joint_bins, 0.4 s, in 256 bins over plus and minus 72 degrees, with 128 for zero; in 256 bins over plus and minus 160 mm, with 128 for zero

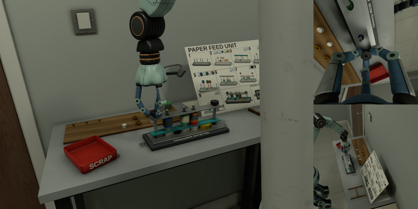R joints -22 24 112 -5 36 -106, 404 168 109, 0 0 -100, -67 74 0, 22, tips 0 -18 146, 19 9 146, -15 9 146. Torso joints 271. Base. Camera -199 371 357, 89 -32 -34, -36 -93 -7

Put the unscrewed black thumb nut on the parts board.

128 127 128 127 129 104 12 128 128 128 127 129 128 127 127 128 128 128 128 128
